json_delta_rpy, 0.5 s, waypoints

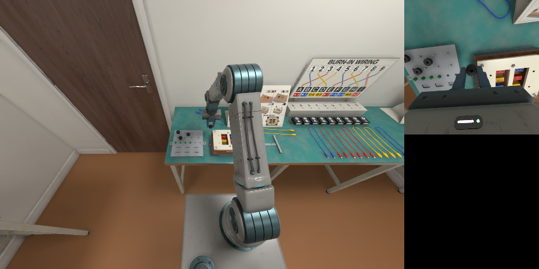R 607 85 920, 1 0 -100, -4 -100 0, 26. Base. Camera -1 149 1572, 63 -1 -78, -1 -100 0

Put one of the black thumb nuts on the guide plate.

{"arm": {"position": {"x": -9.6, "y": -29.3, "z": -10.3}, "rotation": {"roll": 0.1, "pitch": 0.3, "yaw": 1.3}, "grip": 0.16}}
